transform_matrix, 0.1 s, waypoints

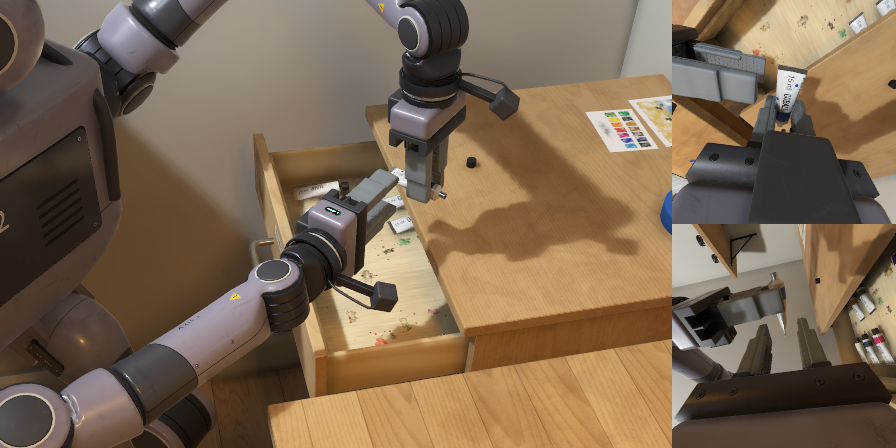R 425 301 837, 4 100 0, -1 0 -100, 34. L 460 342 844, 6 -2 -100, 3 100 -1, 23. Camera 842 -492 1552, -40 65 -65, 85 53 2
right matrix: 0.999 -0.007 0.035 0.425 -0.035 0.000 0.999 0.301 -0.007 -1.000 0.000 0.837; gripper: 0.034
left matrix: -0.998 0.032 0.056 0.460 0.031 0.999 -0.015 0.342 -0.056 -0.013 -0.998 0.844; gripper: 0.023

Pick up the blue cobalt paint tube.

right matrix: 0.999 -0.004 0.035 0.424 -0.035 0.000 0.999 0.301 -0.004 -1.000 0.000 0.838; gripper: 0.028
left matrix: -0.997 0.043 0.056 0.459 0.043 0.999 -0.010 0.340 -0.057 -0.008 -0.998 0.844; gripper: 0.017
